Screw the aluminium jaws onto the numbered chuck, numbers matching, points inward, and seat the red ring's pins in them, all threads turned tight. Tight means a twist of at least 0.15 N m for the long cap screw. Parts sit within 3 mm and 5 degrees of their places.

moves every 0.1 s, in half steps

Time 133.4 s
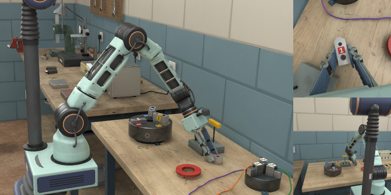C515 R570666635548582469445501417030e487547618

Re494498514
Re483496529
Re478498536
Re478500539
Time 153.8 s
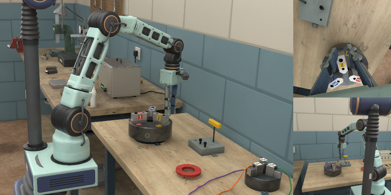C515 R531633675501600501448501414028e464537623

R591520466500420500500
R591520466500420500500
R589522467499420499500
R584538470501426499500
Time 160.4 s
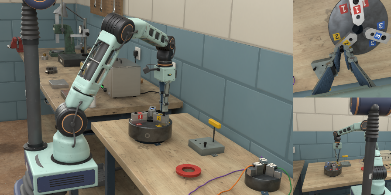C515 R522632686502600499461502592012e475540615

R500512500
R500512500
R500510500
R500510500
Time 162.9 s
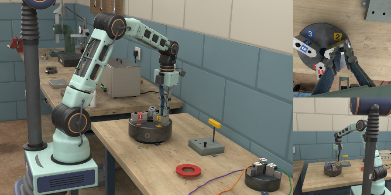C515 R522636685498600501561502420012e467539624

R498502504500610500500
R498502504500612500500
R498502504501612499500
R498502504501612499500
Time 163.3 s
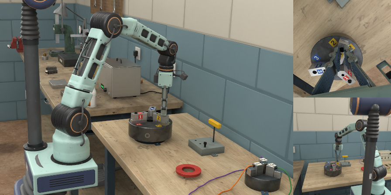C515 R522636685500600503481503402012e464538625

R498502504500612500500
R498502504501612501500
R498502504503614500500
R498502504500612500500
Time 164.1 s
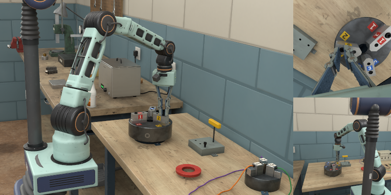C515 R522637685503600501404503529012e458538630

R498500504500522500510
R498498504501506501508
R499500501
R500500497500500500500
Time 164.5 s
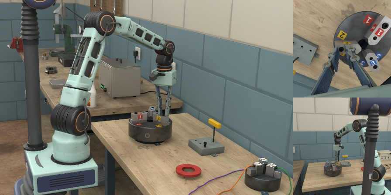C515 R522636686503600501408502539020e458538630

hold
hold
R507468496500490500500
R516442488500474500508
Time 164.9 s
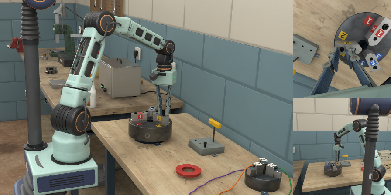C515 R522634685503600501407502536020e458537629

R534460475499446501500
R551496464497422500500
R559520460497412500500
R557528459499410501500
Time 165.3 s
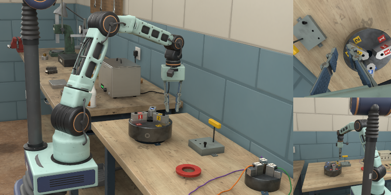C515 R532630678503600501401503484028e463538627

R559530460499408501500
R560532459499408501500
R557532459499410501500
R557532459500410500500
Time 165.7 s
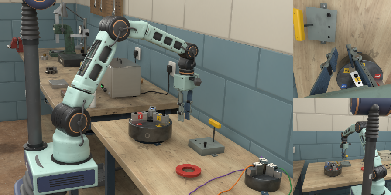C515 R545637669501600501434501425028e473542626

R557530459500410500500
R557530459500410500500
R557532459500408500500
R556532460500412500500
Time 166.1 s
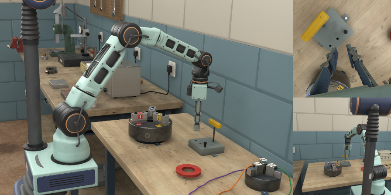C515 R558644660500600501497501400028e484547622

R545532467500428500500
R531532477500448500500
R516520488499472499500
R504506496499490499500
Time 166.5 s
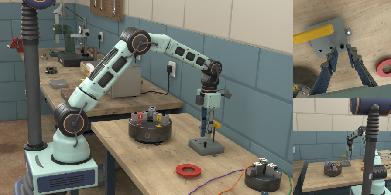C515 R566650655500600500537500407028e491551620

hold
hold
R501516501
R501532501501502499500
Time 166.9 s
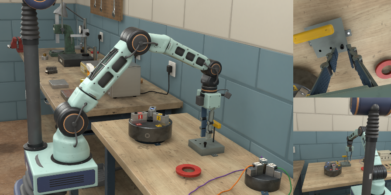C515 R566651655500600500538500408028e491551620

R500532500
R500520500
R500510500
hold
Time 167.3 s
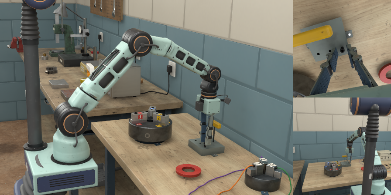C515 R566656655501600501538500407028e492552620

hold
R500500500500500500472
hold
hold
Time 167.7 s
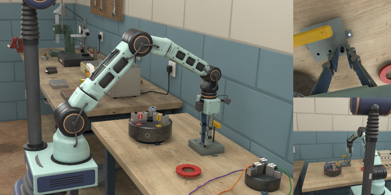C515 R566657655501600501538500407017e492552620

hold
hold
hold
hold
hold
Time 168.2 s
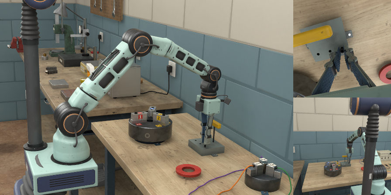C515 R566657655501600501538500407012e492552620

R500486500
R500470500
R500458500
R497454503500496500500
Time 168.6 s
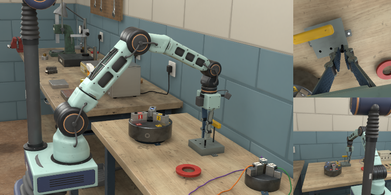C515 R566650655501600501538500407012e491551620

R488452514500478500500
R476458524500458500500
R463466539499436501500
R454474550499420501500
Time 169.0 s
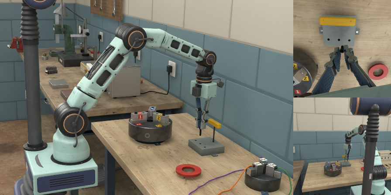C515 R559641662501600500570500428012e487548619

R451480553500414500500
R449480554501412501500
R451480553501412501500
R449480554500412500500
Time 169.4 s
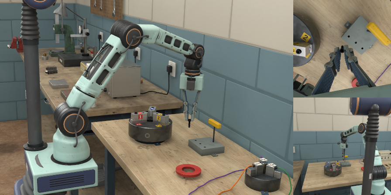C515 R548637674501600501599500488012e483545619

R449478554500412500500
R449478554499412501500
R452478554500412503500
R449480554501412501500
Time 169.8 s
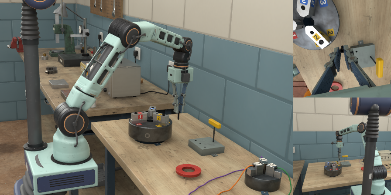C515 R537632686500600500585500553012e481544620

R451480553501412501500
R451478553500412500500
R452480554500414500500e507508510
R449480554501412501500
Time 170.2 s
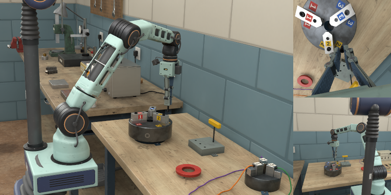C515 R526627698500600500533500594012e481545623

R452478554501410501500
R451480553500412500500
R449482554500412500500
R452484551501418501500
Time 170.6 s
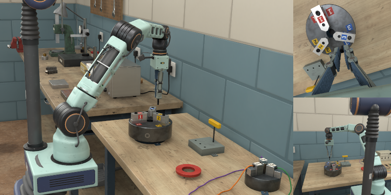C515 R514623710500600500467500594012e482548627

R466506539501436501500
R478524526500458500500
R488522514500480500500
R497506503501494501500
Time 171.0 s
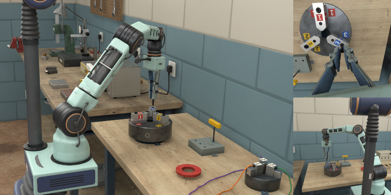C515 R510626715500600500442500582012e484550631

hold
R501500499
R500502500
R500506500499500499500
